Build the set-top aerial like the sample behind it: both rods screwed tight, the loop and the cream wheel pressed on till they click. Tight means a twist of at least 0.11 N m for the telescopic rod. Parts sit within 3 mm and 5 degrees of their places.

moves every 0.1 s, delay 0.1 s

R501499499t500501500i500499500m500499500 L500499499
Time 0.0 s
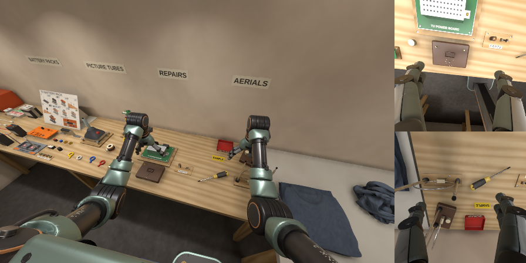C544 R560647354500600500402500518126t500425646i512574647m488574647e551614279 L433652366500600500598500482126t500575645i512426647m488426647e423619291 E511543

R505498502502500500500t500509500i500491500m500491500 L500497499501500500500
R512496509505500499500t500512500i500488500m500488500 L500494498503500500500
R525493515510497497500t500511500i500489500m500489500 L499491498506500500500
R539492518514493496500t500508499i500490499m500490499 L498489499508500499500
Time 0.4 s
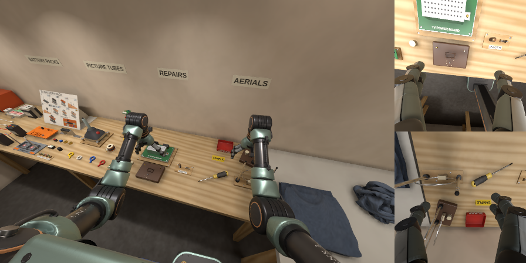C544 R565645358502600507401501517108t500436646i512562647m488562647e554614279 L433650366500600504598501481126t500575645i512426647m488426647e422620289 E511543

R553492513516487497500t500506500i500489500m500489500 L498486499509500499500
R565493505517480498500t500506500i500489500m500489500 L499484499510501499500
R570495495516475499500t500506500i500488500m500488500 L499483499511500499500
R568497487513472500500t500507500i500489500m500489500 L499485498510500499500
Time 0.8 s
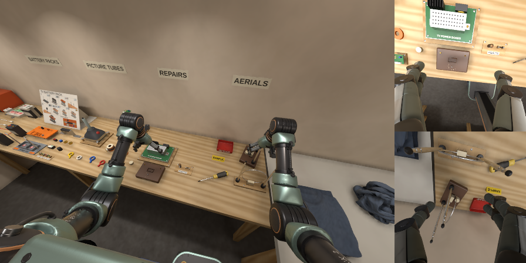C544 R589643362500596529400502492088t500444646i512549647m488549647e574617272 L432644366502598518598502481126t500575645i512426647m488426647e416621285 E511543

R560498483510473501500t500508500i500489500m500489500 L498486498509500499500
R547499483508477502500t500508500i500488500m500488500 L498488499507501499500
R533499487505484502500t500509500i500488500m500488500 L498492500506501499500
R520499491503490501500t500509500i500488500m500488500 L497494500504500499500
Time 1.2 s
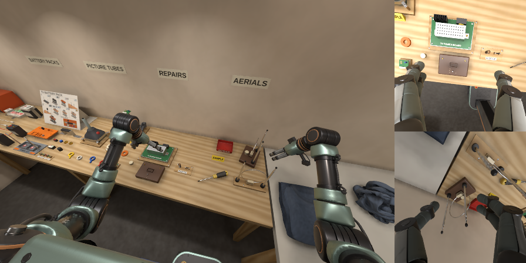C544 R609642356487592538408504460065t500453646i512535647m488535647e596615261 L431640367503596529598503481126t500575645i512426647m488426647e410620282 E511543

R509499495501495500500t500509500i500494500m500494500
Rt500511500i500494500m500494500 L498498499501500500500
Rt500512500i500495500m500495500
Rt500512500
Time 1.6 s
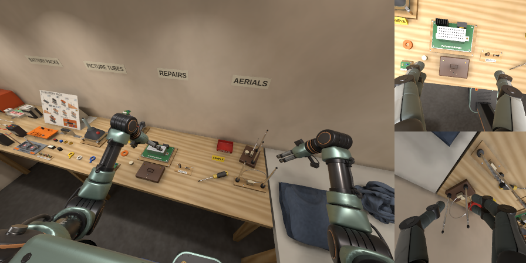C544 R612642355485591538410504456044t500466646i512527647m488527647e599614260 L431639367503595531598503481126t500575645i512426647m488426647e409620281 E511543

Rt500511497i500490497m500490497
Rt500504500i500499500m500499500
Rt500501500
R499499498i500504501m500504501 L500499498
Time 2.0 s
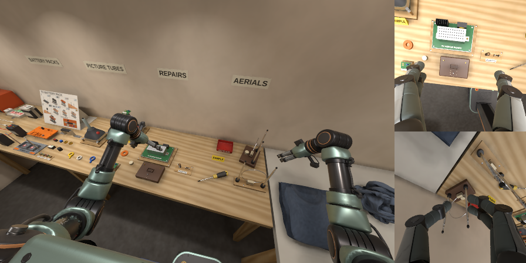C544 R611642355485591538410504456032t500474645i512523646m488523646e599614260 L431639367503595531598503481126t500575645i512426647m488426647e409620281 E511543

hold
L499498498
hold
hold
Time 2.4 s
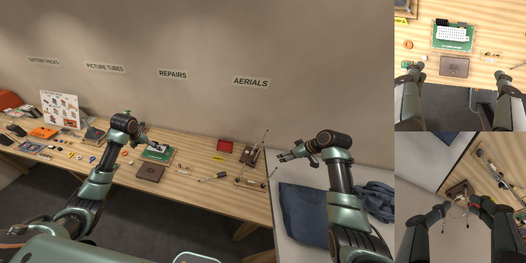C544 R611642355485591538410504456034t500474645i512525647m488525647e599614259 L431639367503595531598503481126t500575645i512426647m488426647e408620281 E511543

R500498499
R500492499e500493501 L500494499e502495501
R500484499e500485501 L500485499e502486501
R499478499501499500500e499479501 L500478499e502479501
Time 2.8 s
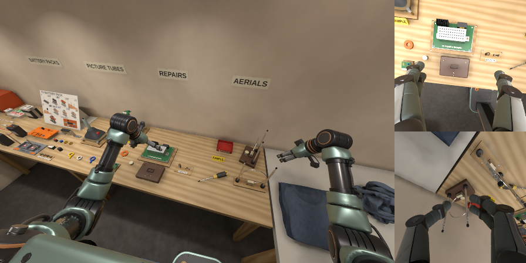C544 R611642355485591538410504456034t500474645i512525647m488525647e599614259 L431638367503595531598503481126t500575645i512426647m488426647e408620281 E511543

R499479498e499479501 L500479498e502479500
R500484498500500500500e499483502 L500484498e502484500
R500492499 L500492499
hold
